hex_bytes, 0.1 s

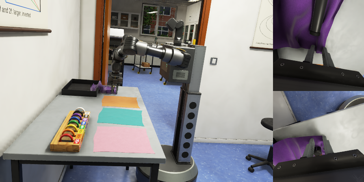R -155 450 1894, 0 100 -1, 100 0 5, 27. L -137 451 1679, 0 100 0, 100 0 4, 25. Base. Camera 464, 2 25 97, 100 -9 0

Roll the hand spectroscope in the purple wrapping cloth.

7FF7FF808800800800CA3800800800800800800C57800800800
